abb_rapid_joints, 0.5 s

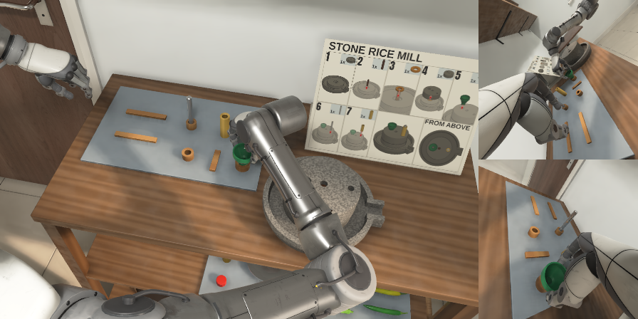R joints 44 51 -35 104 73 -69 -8, 671 -216 73, 0 0 -100, 57 82 0, 34, tips 13 15 134, 16 83 135, 7 47 77, -11 44 69. L joints 76 80 -69 126 100 -34 -20, 593 172 218, 26 -16 -95, -21 95 -22, 18, tips 15 -26 134, 17 -75 135, 7 -47 80, -11 -44 72. Torso joints 642. Camera -24 -406 934, 60 17 -78, 31 -95 2
T_ROB_R: MoveAbsJ [44.1,50.8,-35.3,104.0,73.3,-69.1,-7.9], vmax, fine, tool0;
T_ROB_R: g_MoveTo 34.4;
T_ROB_R: Set_thumb [12.7,14.7,133.9];
T_ROB_R: Set_index [16.3,83.3,135.0];
T_ROB_R: Set_middle [6.5,47.3,76.9];
T_ROB_R: Set_ring [-10.6,43.5,68.8];
T_ROB_L: MoveAbsJ [75.7,79.8,-69.5,125.8,100.5,-34.0,-20.3], vmax, fine, tool0;
T_ROB_L: g_MoveTo 18.3;
T_ROB_L: Set_thumb [14.6,-26.5,133.9];
T_ROB_L: Set_index [16.8,-75.4,135.4];
T_ROB_L: Set_middle [6.7,-46.6,80.5];
T_ROB_L: Set_ring [-10.8,-43.6,71.6];
Set_torso [641.6];

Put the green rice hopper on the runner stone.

T_ROB_R: MoveAbsJ [45.9,60.0,-27.9,108.0,84.8,-74.9,-10.0], vmax, fine, tool0;
T_ROB_R: g_MoveTo 19.2;
T_ROB_R: Set_thumb [13.2,25.4,132.9];
T_ROB_R: Set_index [17.2,73.2,133.9];
T_ROB_R: Set_middle [6.5,47.4,71.1];
T_ROB_R: Set_ring [-10.6,44.6,63.0];
T_ROB_L: MoveAbsJ [75.7,79.8,-69.5,125.8,100.4,-34.0,-20.3], vmax, fine, tool0;
T_ROB_L: g_MoveTo 18.7;
T_ROB_L: Set_thumb [14.3,-26.2,134.2];
T_ROB_L: Set_index [16.3,-75.6,135.7];
T_ROB_L: Set_middle [6.6,-46.7,80.7];
